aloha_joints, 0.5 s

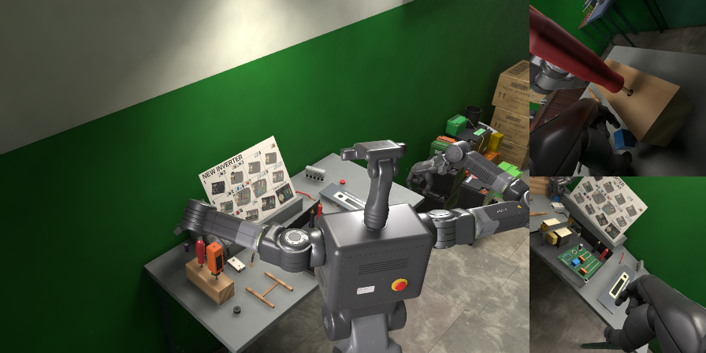R joints 67 89 -55 116 107 -66 -20, 373 -350 270, 0 0 -100, 71 71 0, 23, tips 15 21 124, 15 73 126, 7 43 74, -10 40 66, -21 40 59. L joints 93 53 -134 66 133 -86 -168, 377 417 29, 5 -17 -98, 95 31 0, 26, tips 15 -18 124, 15 -75 126, 6 -44 74, -10 -40 66, -21 -39 59. Torso joints 363. Base. Camera -972 499 1375, 80 -16 -57, -20 -98 -1
[1.619, 0.917, -2.334, 1.155, 2.326, -1.500, -2.928, 0.28, 0.015, -0.018, 0.124, 0.015, -0.075, 0.126, 0.006, -0.044, 0.074, -0.010, -0.040, 0.066, -0.021, -0.039, 0.059, 1.169, 1.560, -0.954, 2.022, 1.863, -1.147, -0.345, 0.23, 0.015, 0.021, 0.124, 0.015, 0.073, 0.126, 0.007, 0.043, 0.074, -0.010, 0.040, 0.066, -0.021, 0.040, 0.059, 0.363, 0.000, 0.000, 0.000]

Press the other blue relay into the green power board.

[1.621, 0.919, -2.334, 1.160, 2.325, -1.495, -2.925, 0.20, 0.015, -0.024, 0.124, 0.015, -0.070, 0.126, 0.006, -0.044, 0.074, -0.010, -0.040, 0.066, -0.021, -0.039, 0.060, 1.168, 1.560, -0.954, 2.022, 1.863, -1.147, -0.345, 0.23, 0.015, 0.021, 0.124, 0.015, 0.073, 0.125, 0.007, 0.043, 0.074, -0.010, 0.040, 0.066, -0.021, 0.039, 0.058, 0.363, 0.000, 0.000, 0.000]
